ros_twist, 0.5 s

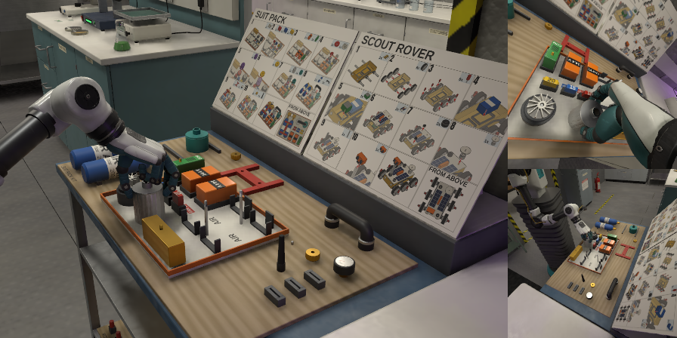R 433 -336 61, 0 1 -100, 79 -62 0, 52, tips 15 13 124, 24 80 125, 6 81 125, -9 40 58, -21 40 53. Base. Camera -199 -1060 535, 73 54 -42, 59 -80 0

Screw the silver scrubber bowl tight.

twist: {linear: {x: 0.000, y: 0.000, z: 0.000}, angular: {x: 0.01, y: 0.00, z: -0.21}}
gripper: {position: 0.037}
thumb: {thumb_x: 0.001, thumb_y: 0.006, thumb_z: -0.002}
index: {index_x: -0.001, index_y: -0.003, index_z: 0.001}
middle: {middle_x: -0.001, middle_y: -0.002, middle_z: -0.001}
ring: {ring_x: -0.002, ring_y: 0.001, ring_z: -0.003}
little: {little_x: -0.001, little_y: 0.003, little_z: -0.002}
cmd_vel: {linear: {x: 0.000, y: 0.000}, angular: {z: 0.000}}
